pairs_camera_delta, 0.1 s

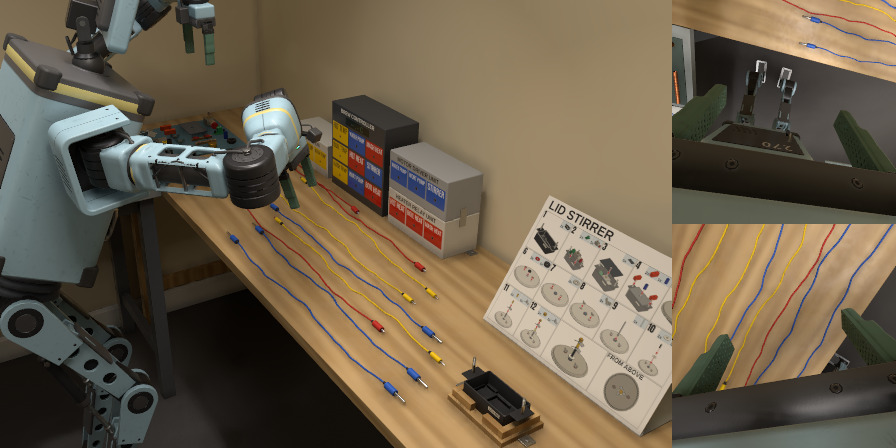R -75 -73 1768, 29 88 37, -30 45 -84, 110. L -323 -404 1837, 0 88 47, 53 40 -75, 110. Base. Camera 970, 0 -88 -47

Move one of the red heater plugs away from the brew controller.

R: position x=+6 y=-8 z=+8 rotation rx=-2.0 ry=+2.8 rz=-4.2 | L: position x=+0 y=+0 z=+0 rotation rx=+0.0 ry=+0.0 rz=+0.1
